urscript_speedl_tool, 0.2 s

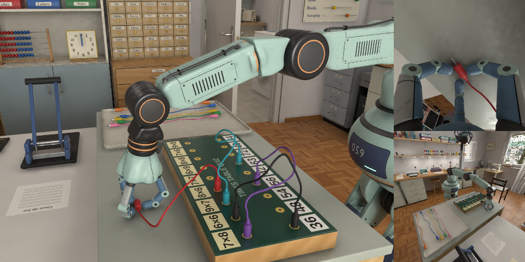R -137 433 628, -16 99 5, 67 15 -72, 27, tips 0 -22 132, 19 11 132, -19 11 133. Base. Camera 436, 0 37 93, 100 0 0

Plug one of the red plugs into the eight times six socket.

speedl(in_tool([0.002, 0.000, 0.009, 0.00, 0.00, 0.00]), a=5)
rq_move(206)
set_thumb([0.000, 0.000, 0.000])
set_index([0.000, 0.000, 0.000])
set_middle([0.000, 0.000, 0.000])
set_base([0.000, 0.000, 0.00])
